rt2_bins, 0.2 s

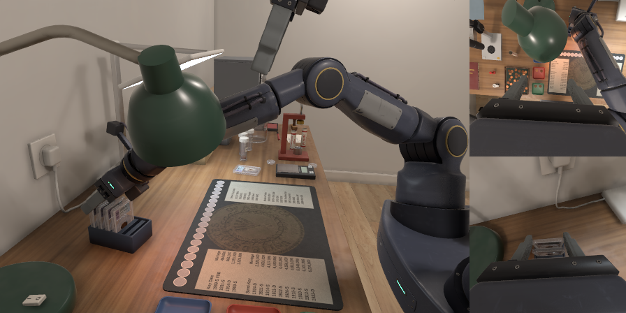R 782 -1 86, 73 -14 -67, -19 -98 0, 63. L 447 143 387, 32 4 -95, -1 -100 -5, 84. Camera 430 592 415, 11 -94 -33, -99 -13 3

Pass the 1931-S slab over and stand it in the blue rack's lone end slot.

0 128 128 127 128 128 128 61 129 128 127 128 128 128 61
